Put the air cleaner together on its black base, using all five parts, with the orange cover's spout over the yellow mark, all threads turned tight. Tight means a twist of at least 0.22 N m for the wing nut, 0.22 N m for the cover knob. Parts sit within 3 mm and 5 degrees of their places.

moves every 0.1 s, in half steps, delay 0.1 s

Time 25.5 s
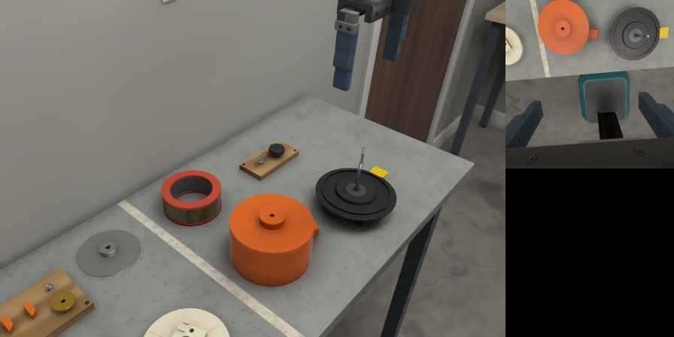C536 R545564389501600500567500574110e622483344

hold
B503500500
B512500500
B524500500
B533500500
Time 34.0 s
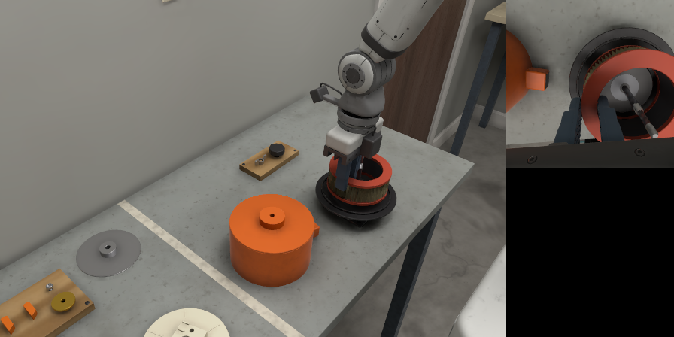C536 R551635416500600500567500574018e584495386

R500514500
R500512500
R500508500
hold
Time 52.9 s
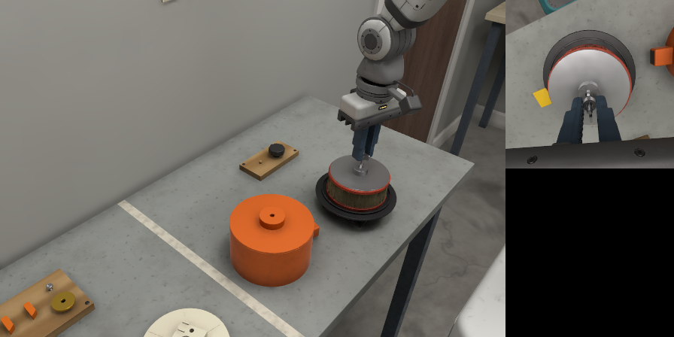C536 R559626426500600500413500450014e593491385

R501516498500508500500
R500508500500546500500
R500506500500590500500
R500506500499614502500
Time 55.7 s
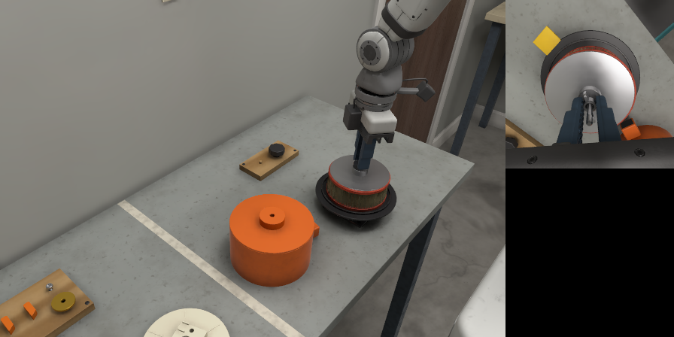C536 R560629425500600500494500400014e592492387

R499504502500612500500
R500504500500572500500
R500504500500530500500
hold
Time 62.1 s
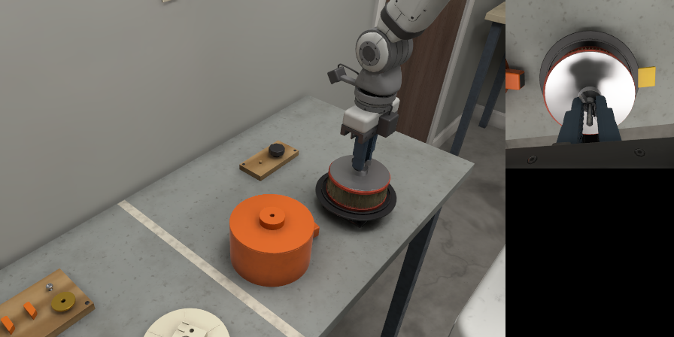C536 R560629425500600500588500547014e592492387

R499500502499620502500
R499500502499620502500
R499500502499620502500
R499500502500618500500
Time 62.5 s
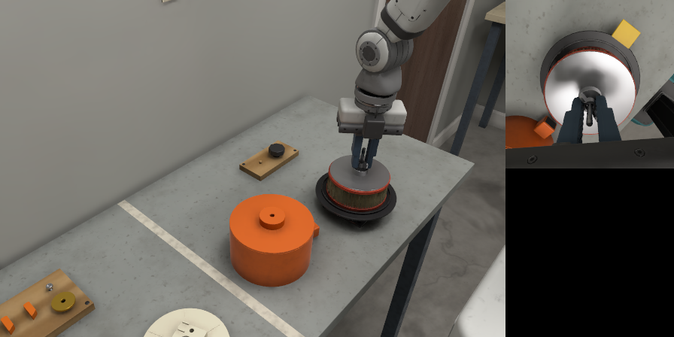C536 R560629425500600500597500474014e592492387

R499500502500618500500
R500500503500620503500
R500500503500620503500
R500500503500618500500
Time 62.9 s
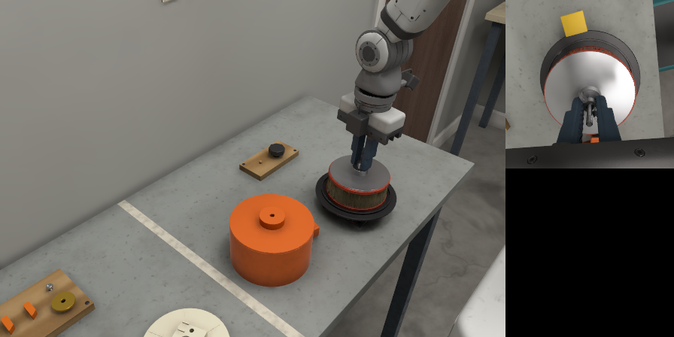C536 R560629425500600500545500410014e592492387

R500500503500618500500
R502500501500620500500
R502500501499620502500
R500500500499612502500
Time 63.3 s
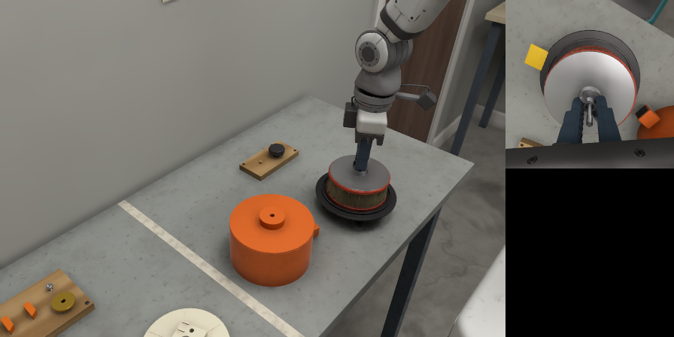C536 R560629426500600500453500412014e592492387

R500500500500572500500
R500500500500528500500
hold
hold
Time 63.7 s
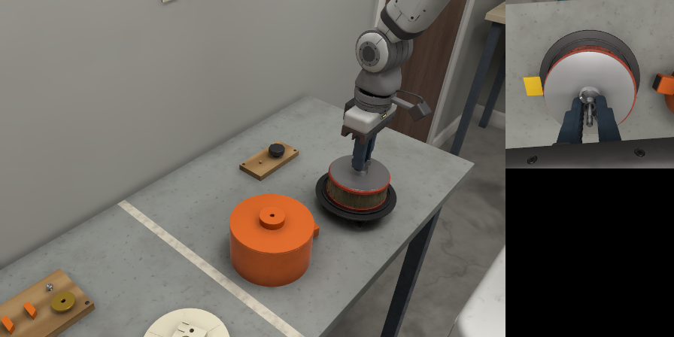C536 R560630426500600500435500424014e591492387

R500500500500500500532
hold
hold
hold
hold
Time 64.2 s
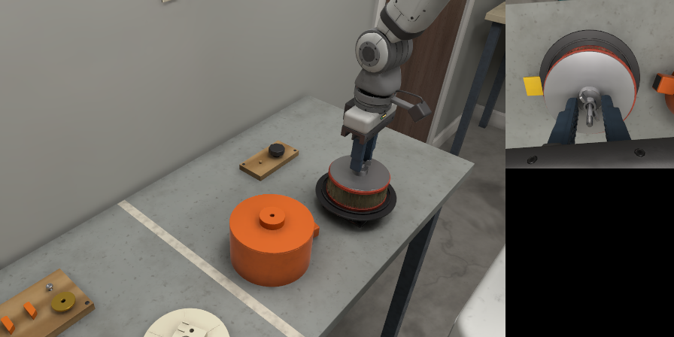C536 R560630426500600500435500424035e591492387

hold
R500500500500492500500
R500500500500454500500
R500498500501410498500
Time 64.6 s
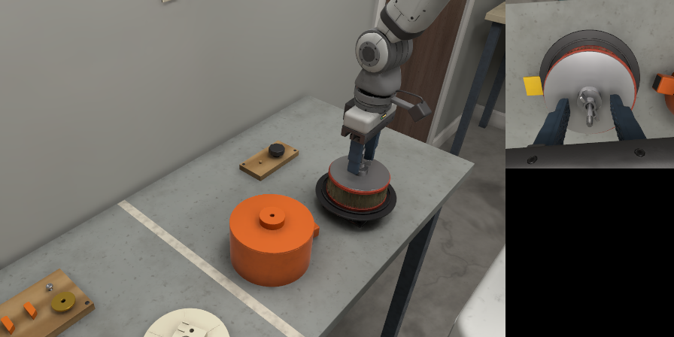C536 R560630426500600500439500421046e591492387

R500498500501386498500
R500500500500382500500
R500500500500382500500
R500500500500380500500
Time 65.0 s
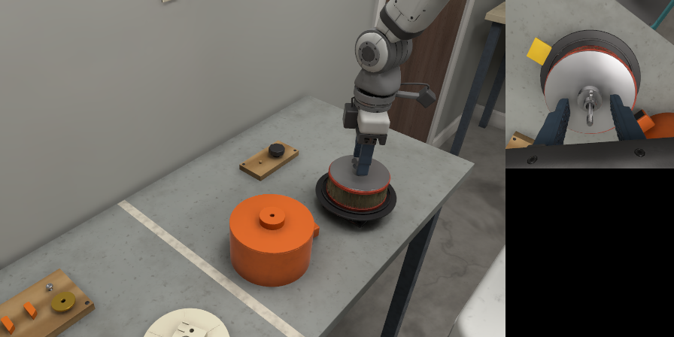C536 R560630426500600500514500401046e591492387

R501500498501380498500
R500500500501382498500
R500500500500382500500
R500500500500380500500
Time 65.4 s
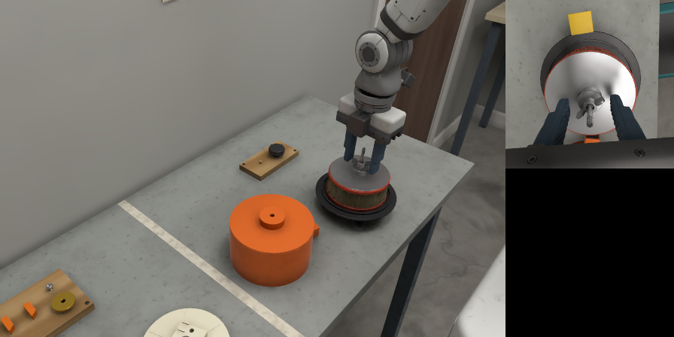C536 R559630426500600500583500445046e591492387

R501500498500380500500
R500498500501382498500
R500498500501382498500
R500500500501380498500
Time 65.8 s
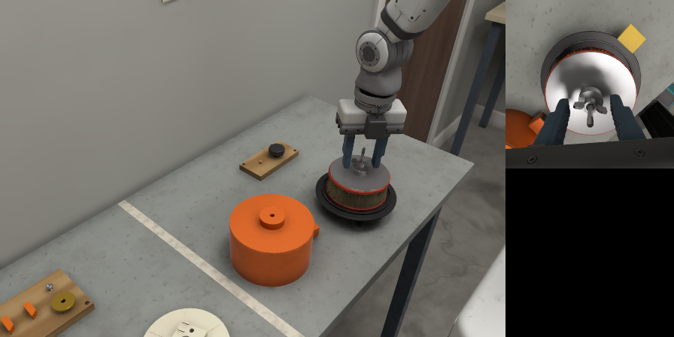C536 R560629426500600500597500526046e591492387

R500500500500380500500
R500500500500382500500
R502500501500382500500
R502500501501382498500
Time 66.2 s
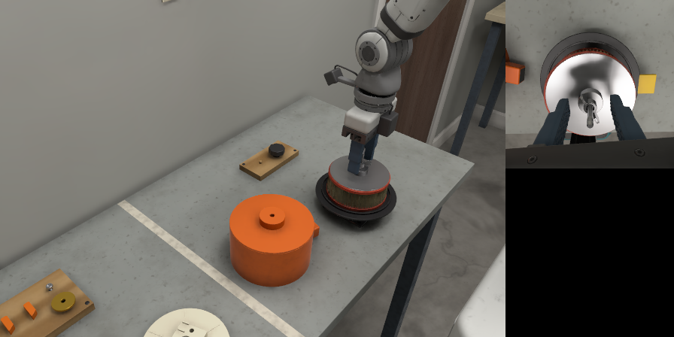C536 R559629426500600500544500590046e592492387

R500500500501380498500
R500500500501380498500
R500500500500382500500
R500498500500382500500
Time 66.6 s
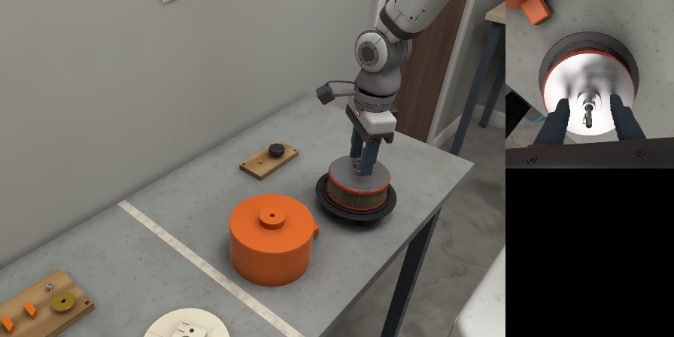C536 R560630426500600500452501588046e591492387

R501498498502382501500
R501500498503380500500
R500500500501380498500
R499500502501382498500
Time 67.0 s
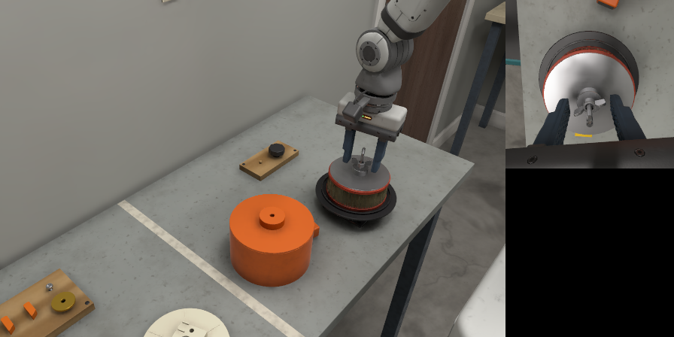C536 R560629425500600500405500532046e591492387

R500500500500382500500
R501500498500388500462
R500500500500428500500
R500500500500472500500
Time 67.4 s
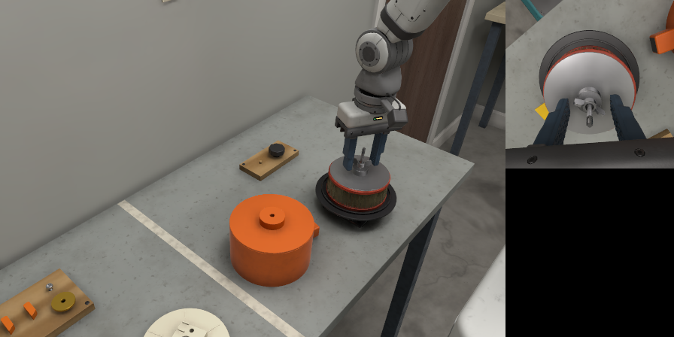C536 R560630426500600500411500455046e591492387

hold
hold
hold
hold
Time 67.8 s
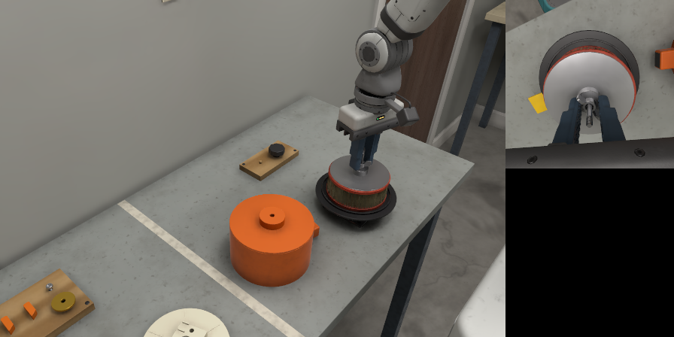C536 R560630426500600500413500450015e591492387

hold
R500500500500508500500
R500500500500546500500
R500500500500590500500
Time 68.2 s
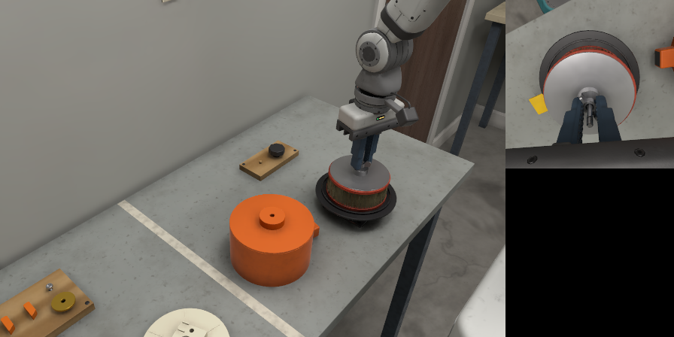C536 R560630426500600500408500461014e591492387

R500500500500614500500
R500500500499618502500
R500500500499620502500
R500500500499620502500
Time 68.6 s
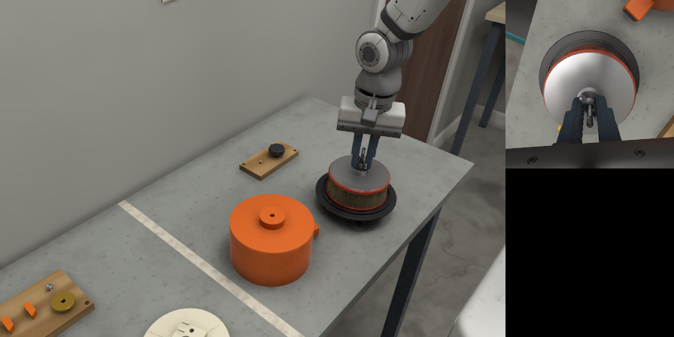C536 R560630426500600500409500542014e591492387

R499500502499620502500
R499500502499618502500
R499500502499618502500
R499500502499620502500
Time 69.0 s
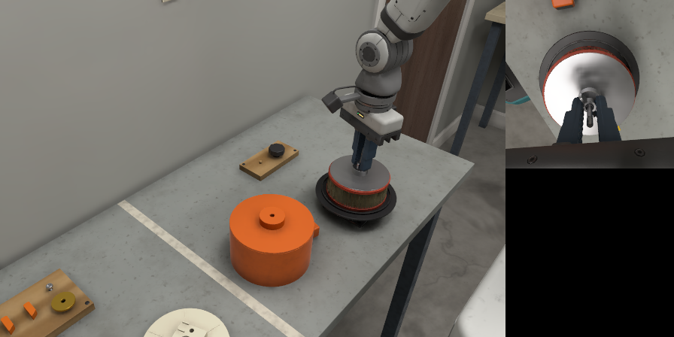C536 R560630425500600500481500598014e591492387

R499500502499620502500
R499500502499620502500
R499500502499620502500
R499500502499620502500
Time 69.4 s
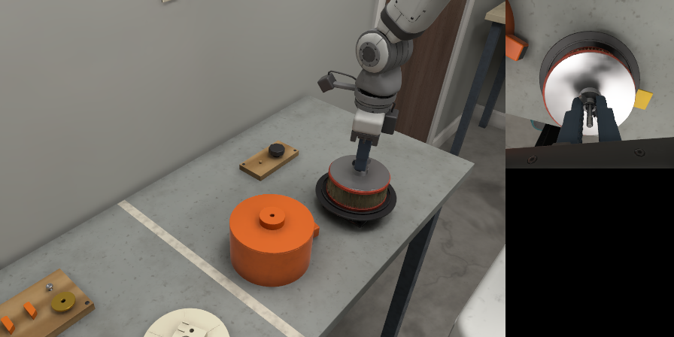C536 R560630425500600500553500585014e591492387

R499500502499618502500
R499500502499618502500
R499500502499620502500
R499500502499620502500
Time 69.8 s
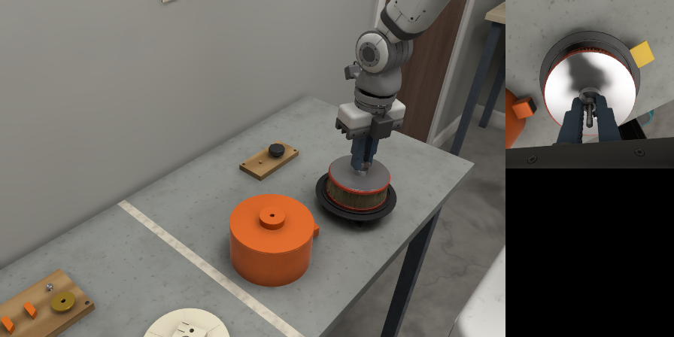C536 R560630425500600500600500506014e591492387

R499500502499620502500
R499500502500620500500
R499500502502620501500
R499500502502618501500
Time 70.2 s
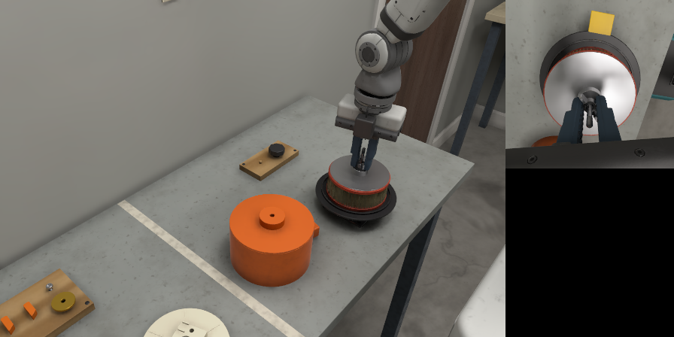C536 R560630425500600500577500436014e591492387

R499500502500618503500
R499500502500620503500
R499500502499620502500
R499500502499618502500
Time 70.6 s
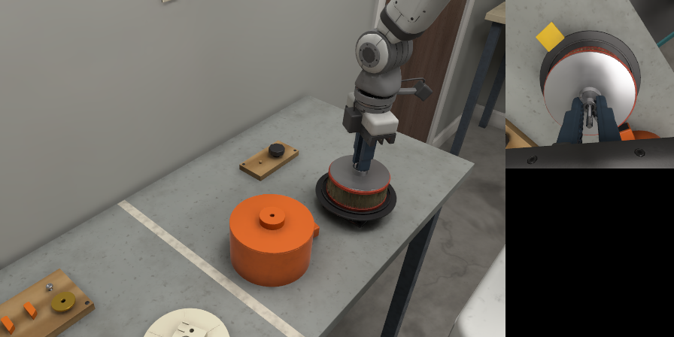C536 R560630425500600500493500400014e591492387

R499500502499618502500
R499500502500612500500
R499500502500574500500
hold
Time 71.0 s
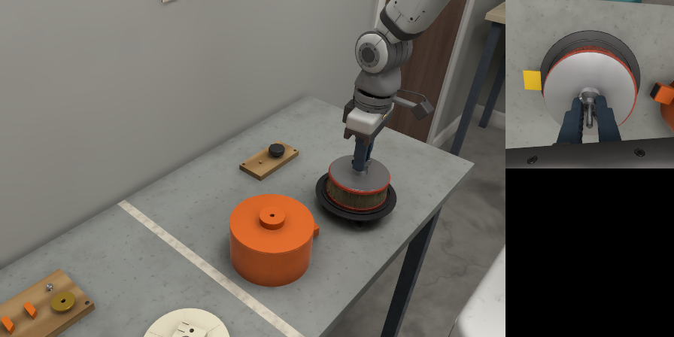C536 R560630425500600500436500423014e591492387

hold
hold
R500500500502500501532
hold
hold
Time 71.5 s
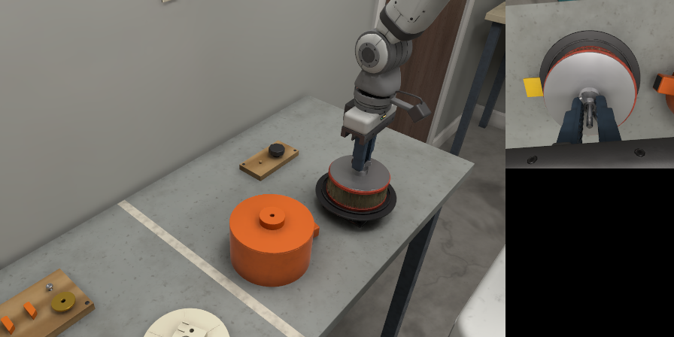C536 R560630425500600500434500425015e591492387

hold
hold
hold
hold
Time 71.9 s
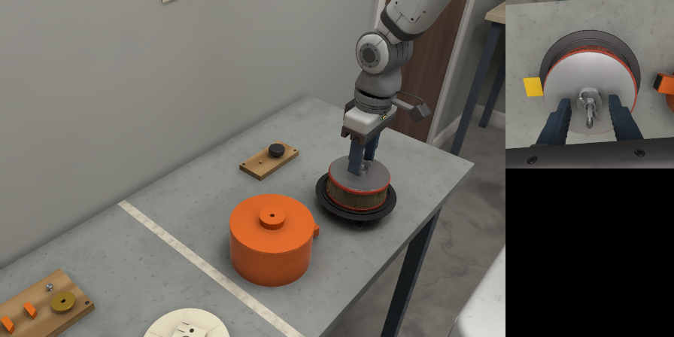C536 R560630426500600501435500424046e591492387

hold
R500498500500474500500
R500500500500430500500
R500500500500396500500
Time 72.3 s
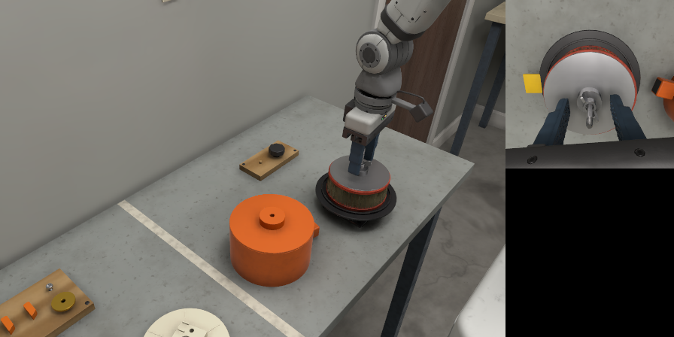C536 R560630426500600500453500412046e591492387

R500500500501382498500
R500498500501380498500
R500500500501380498500
R500500500500382500500
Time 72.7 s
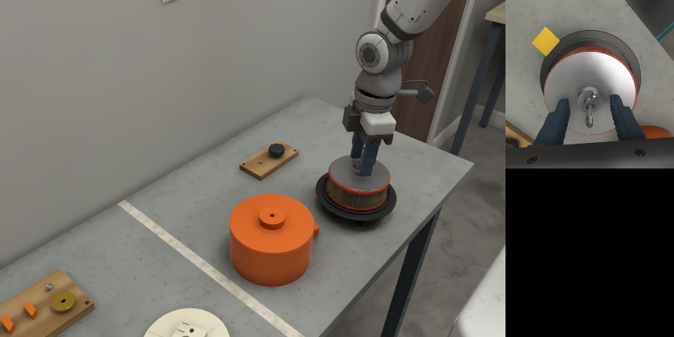C536 R560630426500600500534500406046e591492387

R500500500500382500500
R500500500501380498500
R500500500501380498500
R500500500501380498500
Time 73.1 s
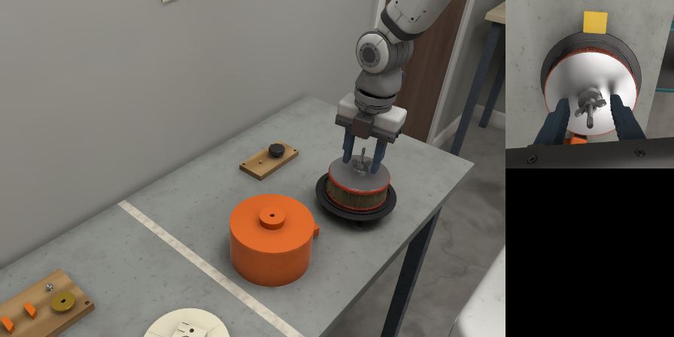C536 R559630426500600500597500474046e591492387

R500498500500382500500
R500498500500382500500
R500500500501380498500
R502500501501380498500
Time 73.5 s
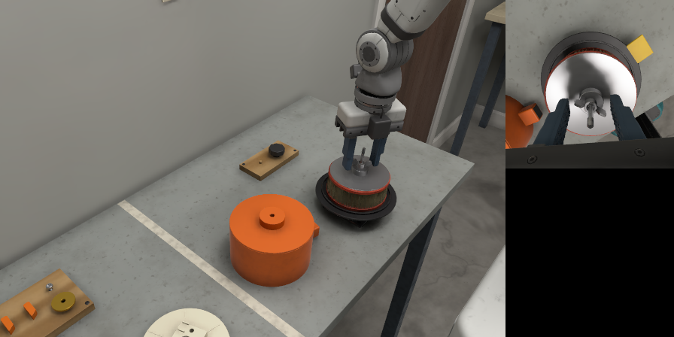C536 R559630426500600500589500546046e591492387

R500500500501380498500
R500500500501382498500
R501500498501382498500
R501500498500380500500
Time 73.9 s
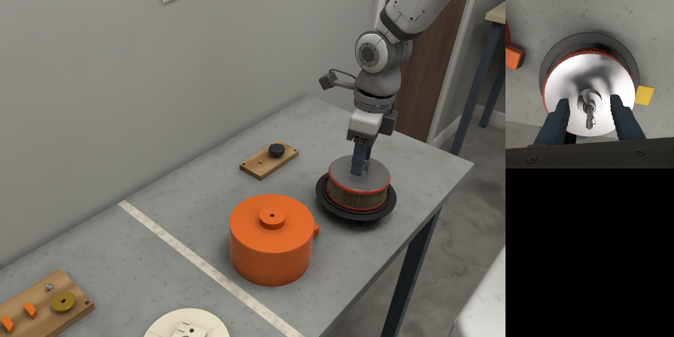C536 R560630426500600500524500597046e591492387

R500500500500380500500
R500500500501382498500
R500500500501382498500
R500498500500380500500
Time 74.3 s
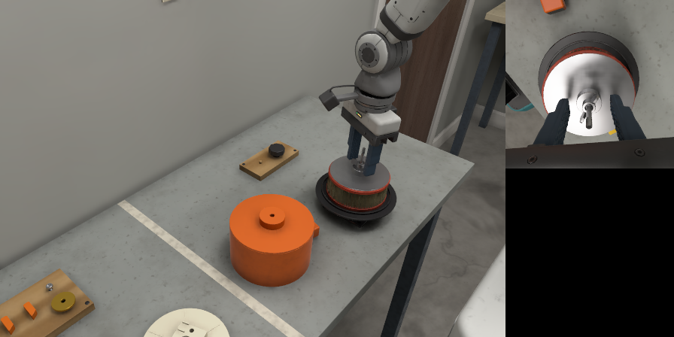C536 R560630426500600500443500582046e591492387

R500498500500380500500
R500500500501380498500
R500500500501380498500
R500500500500382500500
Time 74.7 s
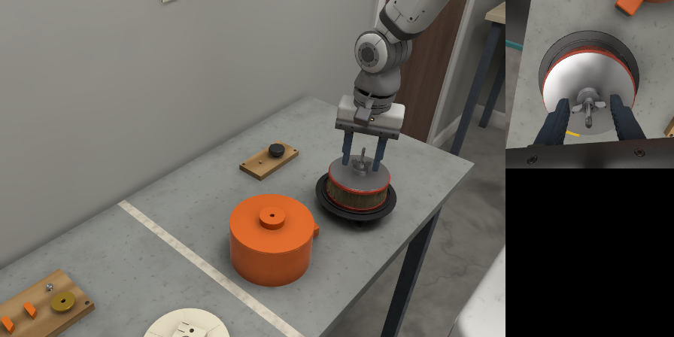C536 R559630426501600500401501510046e591492387

R502500501500382500500
R501500498502406501462
R500500500500452500500
R500498500500486500500
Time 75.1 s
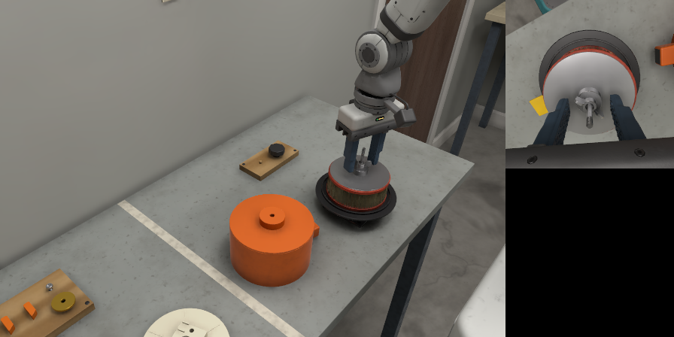C536 R560630425500600500413500450039e591492387

hold
hold
hold
hold
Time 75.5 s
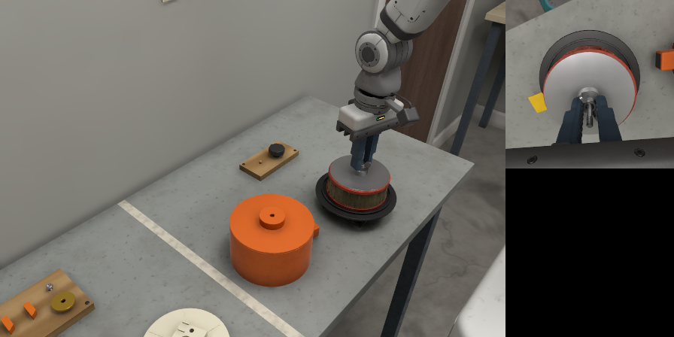C536 R560630426500600500414500449014e591492387

R500500500
R500500500500526500500
R500500500500570500500
R500500500499606502500
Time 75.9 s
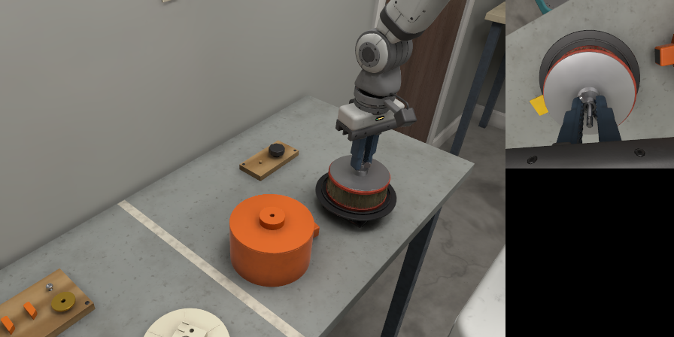C536 R560630426500600500405500469014e591492387

R500500500499618502500
R500500500499618502500
R500500500499618502500
R498500499499620502500
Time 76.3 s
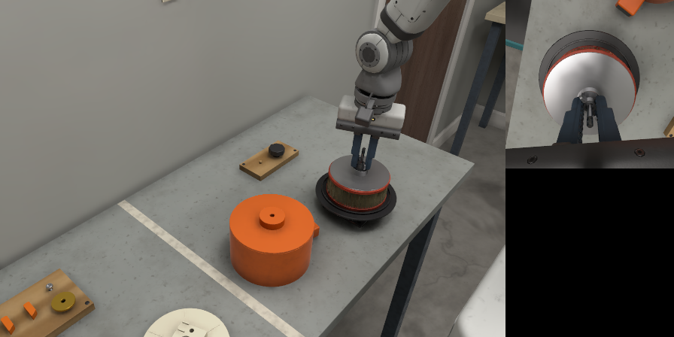C536 R560630426500600500413500550014e591492387

R498500499499620502500
R497500500499620502500
R497500500499620502500
R497500500499620502500
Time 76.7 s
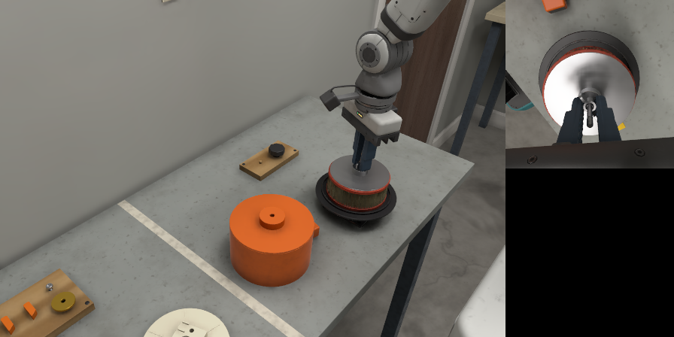C536 R560630425500600500481500598014e591492387

R497500500499618502500
R497500500499618502500
R497500500499620502500
R499500502499620502500
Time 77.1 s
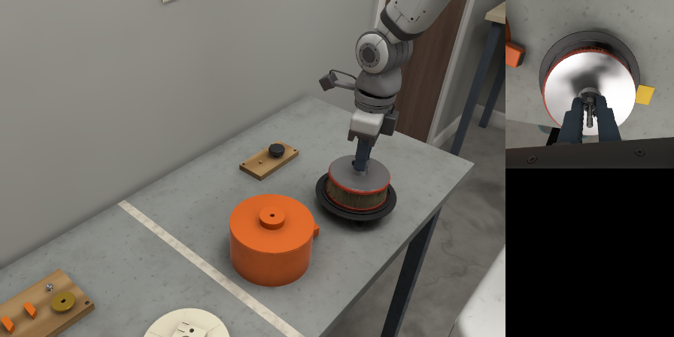C536 R560630425501600500561500579014e591492387

R499500502500618503500
R499500502500618503500
R499500502499620502500
R499500502499620502500
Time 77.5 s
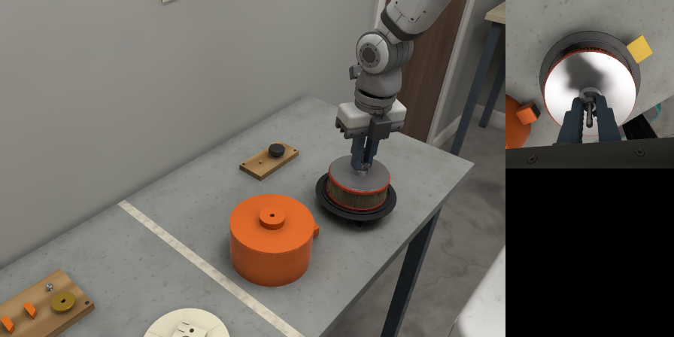C536 R560630425500600500600500507014e591492387

R499500502499620502500
R499500502500618500500
R499500502500618500500
R499500502499620502500
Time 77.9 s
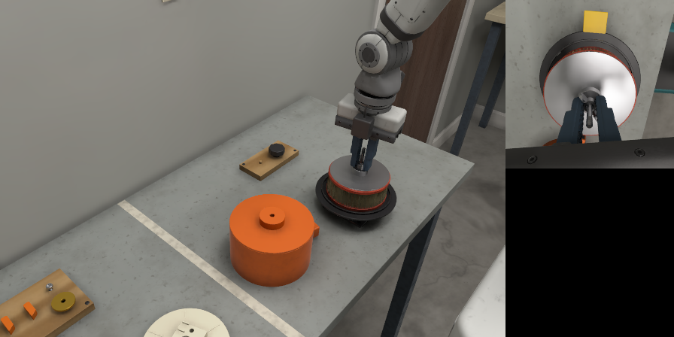C536 R560630425500600500571500430014e591492387

R500500503500620503500
R500500503502620501500
R500500503500618500500
R500500500500618500500
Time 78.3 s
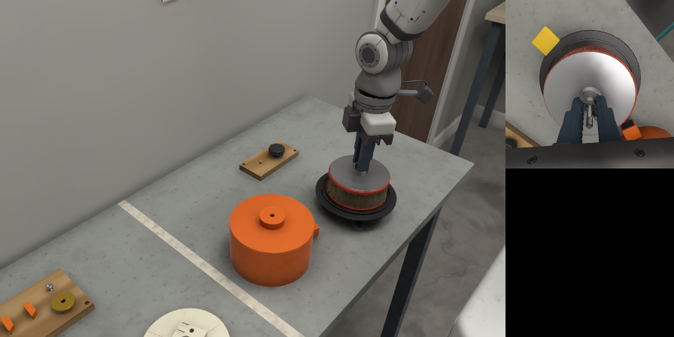C536 R560630425500600500494500400014e591492387

R500500500499620502500
R500500500500594500500
R500500500500550500500
hold
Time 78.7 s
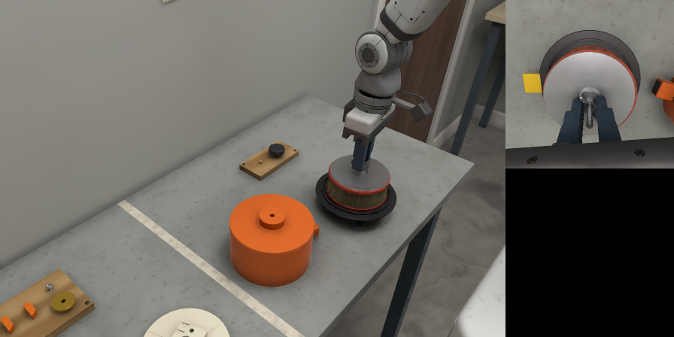C536 R560630426500600500436500423014e591492387

hold
hold
R500500500500500500532
hold
hold
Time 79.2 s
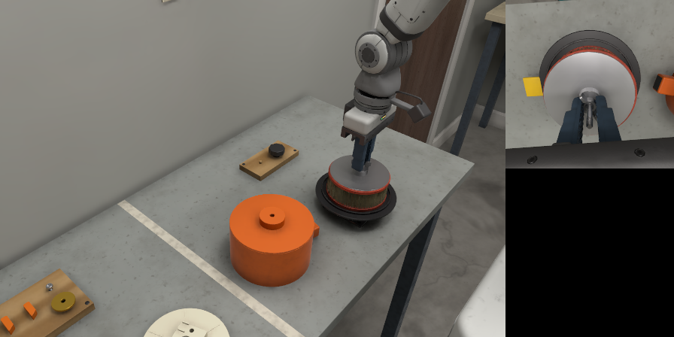C536 R560630426500600500435500424021e591493387

hold
hold
hold
R500500500500472500500
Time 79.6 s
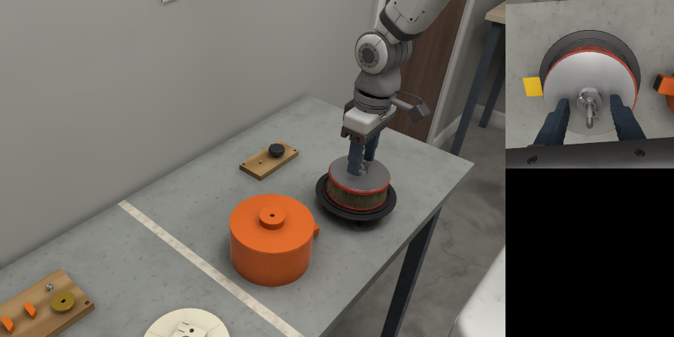C536 R560630426500600500435500424046e591493387

R500500500500424500500
R500500500500388500500
R500500500500376500500
R500500500503376500500
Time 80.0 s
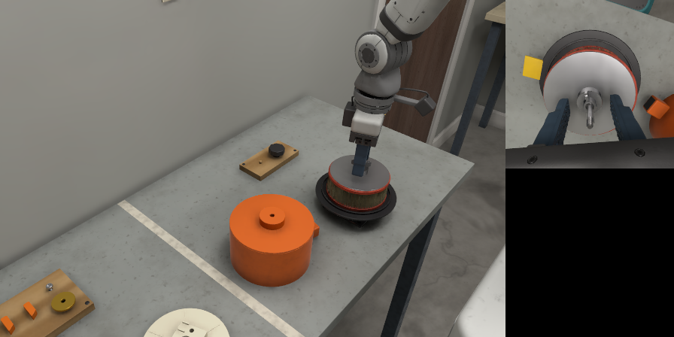C536 R560630426500600500486500401046e591493388

R500500500503374500500
R500500500501374498500
R500500500500374500500
R500500500500374500500
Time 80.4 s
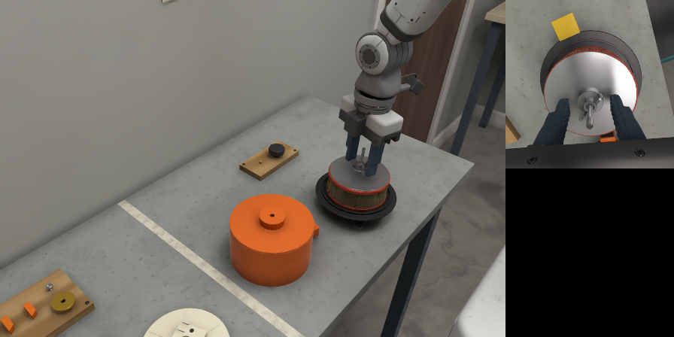C536 R560630426500600500569500427046e591493388

R500498500501374498500
R500498500501374498500
R500500500501374498500
R502500501501374498500
